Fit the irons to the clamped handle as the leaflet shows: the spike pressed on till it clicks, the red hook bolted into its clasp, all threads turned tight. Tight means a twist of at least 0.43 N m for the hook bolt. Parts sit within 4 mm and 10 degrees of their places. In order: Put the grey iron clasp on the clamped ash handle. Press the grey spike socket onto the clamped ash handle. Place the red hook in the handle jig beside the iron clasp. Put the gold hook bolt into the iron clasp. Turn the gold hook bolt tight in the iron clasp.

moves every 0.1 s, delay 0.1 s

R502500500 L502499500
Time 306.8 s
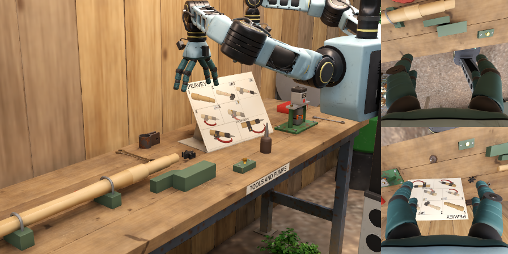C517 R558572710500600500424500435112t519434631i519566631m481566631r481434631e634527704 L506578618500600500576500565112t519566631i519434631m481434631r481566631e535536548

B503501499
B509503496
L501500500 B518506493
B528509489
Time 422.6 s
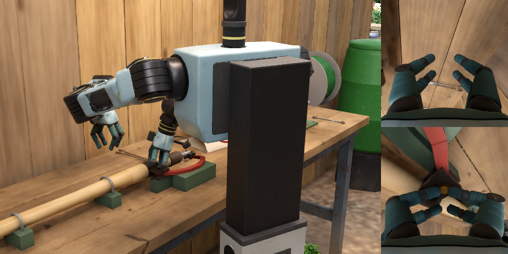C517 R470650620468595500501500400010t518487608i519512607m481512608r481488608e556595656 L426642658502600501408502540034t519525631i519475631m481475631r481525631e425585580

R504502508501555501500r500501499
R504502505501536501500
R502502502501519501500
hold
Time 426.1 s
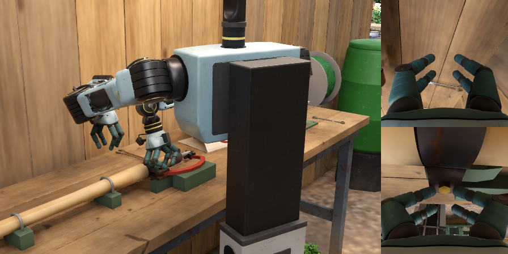C517 R481650617528594480558500581025t518480609i519520609m481520609r481480609e537582651 L426642658502600501408502540034t519525631i519475631m481475631r481525631e425585580

Rt500505500r500505500
R501500499500503500500t500503499i500496498m500496498r500505498
R500500497500514500500t500508495i500488492m500488492r500512492
R498500496500529500500t500508494i500488491r500512491
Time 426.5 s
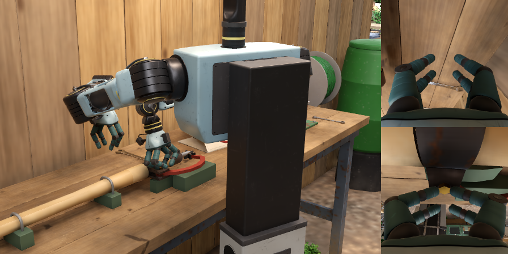C517 R480650617527594480559500580015t518485609i519516608m481515608r481485609e537582651 L426642658502600501408502540034t519525631i519475631m481475631r481525631e425585580

R495500495500547501500t500505498i500492496m500494497r500506497
R492501494500561501500t500501501i500497500m500501503r500498503
R490502496500570500500t500499502i500499501m500504504r500495504
R489502497499573500500i500499501
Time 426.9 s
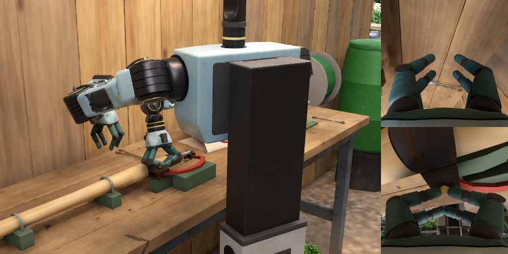C517 R478650615515594471588500547008t518488606i519512606m481507604r481493604e542584655 L426642658502600501408502540034t519525631i519475631m481475631r481525631e425585580

R489502500499574500500
R489502502499575500500r500499501e527511508
R490502505499575500500t500500501e523513504
R492502507499575501500
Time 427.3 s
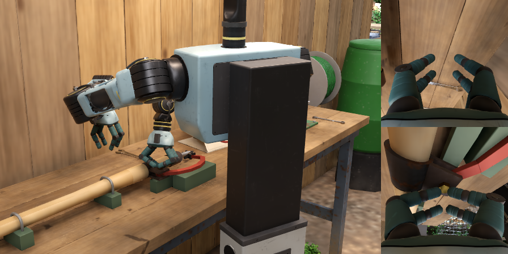C517 R474650615488595470594501465008t518488607i519512607m481510607r481489607e551587659 L426642658502600501408502540034t519525631i519475631m481475631r481525631e425585580

R494502509499574501500
R496502510499574501500
R498502511499575501500t500500501i500500501
R501502511500574501500
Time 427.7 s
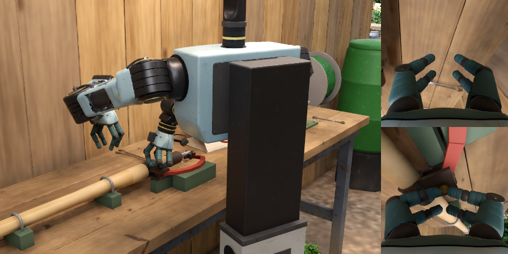C517 R470650618469595489535500406008t518487607i519512607m481510607r481489607e556591659 L426642658502600501408502540034t519525631i519475631m481475631r481525631e425585580

R503502510500566501500m500501501
R504502508501554501500
R503502504501535501500r500499500
R502502502501518501500t500500501
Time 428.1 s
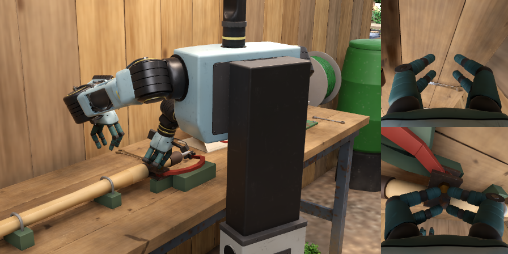C517 R471650623470594513460500408009t518487607i519512607m481511607r481489607e554598653 L426642658502600501408502540034t519525631i519475631m481475631r481525631e425585580

Ri500501501m500501500
Ri500500501
Rm500500499r500501500
Rt500501500i500499500m500499499
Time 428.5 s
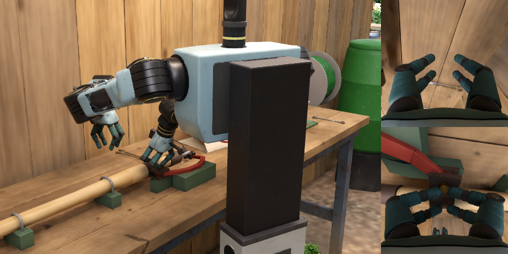C517 R471650624472594518446500416009t518487607i519512607m481511607r481488607e553599652 L426642658502600501408502540034t519525631i519475631m481475631r481525631e426585580

R501502499500500500500m500499500
Rt500501500i500501500m500500501r500499500
R501501498500493500500t500498500i500502500m500503501r500497500
R500500497500480500500t500495500i500505500m500505500r500495500
R499500494500464501500t500493501i500507501m500508501r500493501e509487514
R499499491500449501500t500493502i500506502m500507501r500494501
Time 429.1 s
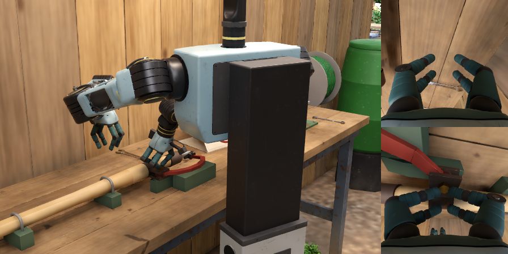C517 R471650623471594516452500412012t518486607i519514607m481513608r481486607e553599652 L426642658502600501408502540034t519525631i519475631m481475631r481525631e425585580

R500499489500439501500t500496501r500495501
R502499489500434501500t500499501i500502501r500497501
R504499489500432500500
R506499490500432500500
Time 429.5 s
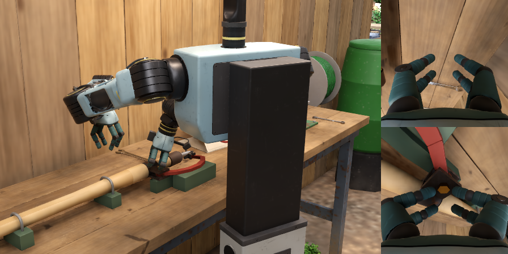C517 R470650619467594496514500401024t518479609i519519608m481520609r481480608e556593658 L426642658502600501408502540034t519525631i519475631m481475631r481525631e425585580

R507499491499432500500
R509499492499432500500
R510499493499432500500
R511499495499432501500
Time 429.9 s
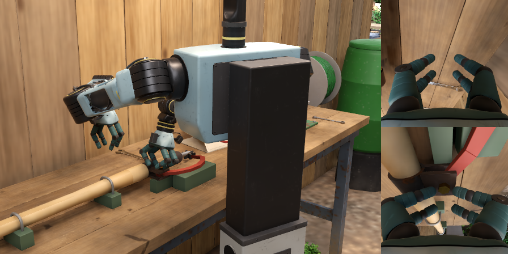C517 R473650616480594474580500440024t518480609i519520609m481520609r481480609e554588659 L426642658502600501408502540034t519525631i519475631m481475631r481525631e425585580

R512499497499432501500
R513500499499431500500
R512500502500431500500
R512501504500432500500
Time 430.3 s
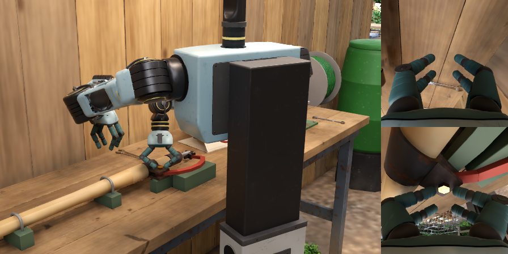C517 R477650615505594467599500515024t518480609i519520609m481520609r481480609e546585657 L426642658502600501408502540034t519525631i519475631m481475631r481525631e425585580

R510501505500437500500
R508501505500445500500
R506501505500460500500i500501501
R504501503500477500500t500499501
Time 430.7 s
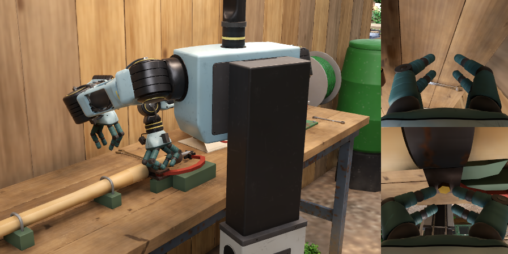C517 R480650617526594478563500578023t518480608i519520608m481520609r481480609e537582652 L426642658502600501408502540034t519525631i519475631m481475631r481525631e425585580

hold
hold
Ri500502501
Rt501498501
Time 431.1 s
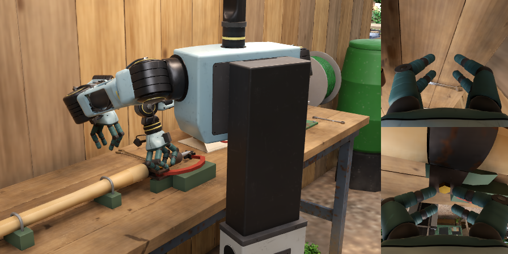C517 R481650618530594484546500589024t518480609i519520608m481520609r481480609e535581651 L426642658502600501408502540034t519525631i519475631m481475631r481525631e425585580

Rt500504501i500496501m500496500r500505500
hold
Rt500505500m500496500
Rt500505500i500495500m500496500r500505500
Rt500505500i500495500m500496500r500505500
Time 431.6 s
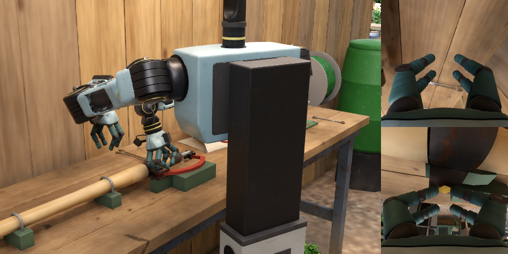C517 R481650618530594484546500589016t518484609i519516609m481517609r481484609e535581651 L426642658502600501408502540034t519525631i519475631m481475631r481525631e425585580

Rt500499500i500501500m500496500
Ri500501500m500496500r500505500
Rm500496500r500505500
Rm500496501
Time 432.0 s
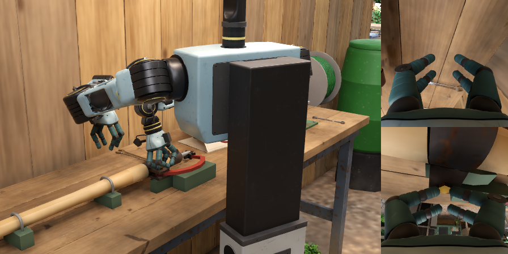C517 R481650618530594485546500589014t518485609i519515608m481512609r481489609e535581651 L426642658502600501408502540034t519525631i519475631m481475631r481525631e425585580

Rm500496501r500505501
Rm500495501
Rm500500499r500500499
Rt500507496i500489493m500490491r500510491
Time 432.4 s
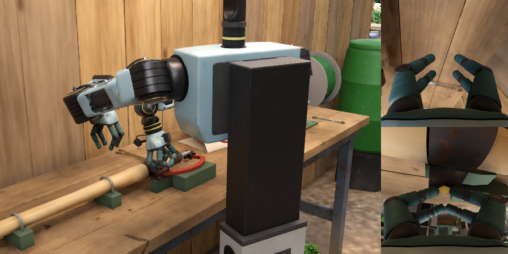C517 R481650618530594484546500589014t518485608i519515608m481508610r481494610e535581651 L426642658502600501408502540034t519525631i519475631m481475631r481525631e425585580

Rt500514489i500480482m500481479r500518479
Rt500517484i500476474m500478472r500522472
R501502499t500513489i500479481m500480477r500520477
R500503499500502500500t500515488i500478479m500479476r500520477
R500503498500509500500r500521477
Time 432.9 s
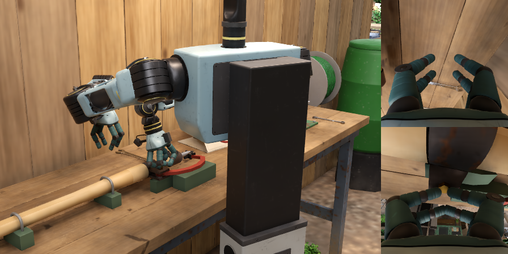C517 R481650618530594484546500589007t519488606i519512606m481505606r481496606e535581651 L426642658502600501408502540034t519525631i519475631m481475631r481525631e425585580

R499504497500517500500
R498504496500524500500
R497504496499527500500
R497504496499528499500
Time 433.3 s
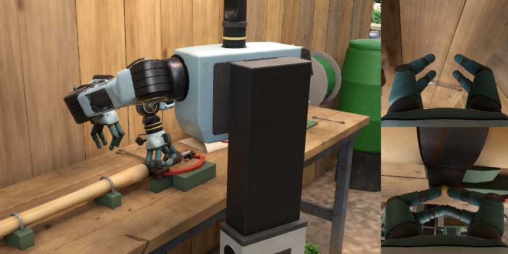C517 R481650617527594481558500581007t519488606i519512606m481505606r481496606e537582652 L426642658502600501408502540034t519525631i519475631m481475631r481525631e426585580

R497504496499527499500
R498504497500520499500
hold
R500503499
